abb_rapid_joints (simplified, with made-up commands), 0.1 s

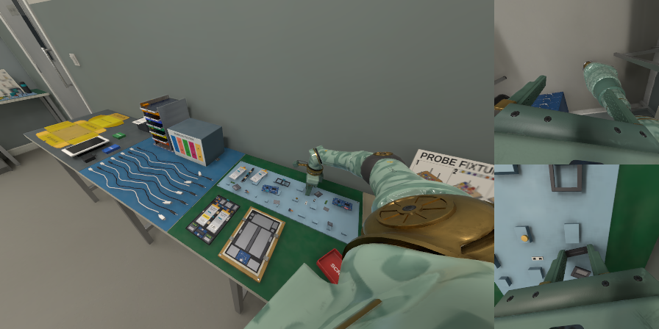R joints 41 68 -64 50 -110 74 -77, 354 -645 914, -1 0 -100, 56 -83 -1, 39. L joints 83 91 -78 130 128 -112 75, 298 398 1161, 0 0 -100, 0 -100 0, 110. Torso joints 478. Base. Camera 95 -53 1528, 62 -48 -62, -62 -79 0
T_ROB_R: MoveAbsJ [41.0,67.7,-63.5,49.6,-110.0,73.8,-77.0], v10, fine, tool0;
T_ROB_R: g_MoveTo 39.4;
T_ROB_L: MoveAbsJ [82.6,91.4,-78.4,129.7,128.1,-111.6,74.7], v10, fine, tool0;
T_ROB_L: g_MoveTo 110.0;
Set_torso [478.4];
Set_base [0.0,0.0,0.0];

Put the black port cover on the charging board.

T_ROB_R: MoveAbsJ [41.1,67.6,-63.6,49.6,-110.0,73.8,-77.5], v10, fine, tool0;
T_ROB_R: g_MoveTo 36.3;
T_ROB_L: MoveAbsJ [82.6,91.3,-78.4,129.6,128.1,-111.6,74.8], v10, fine, tool0;
Set_base [0.0,-0.3,0.0];
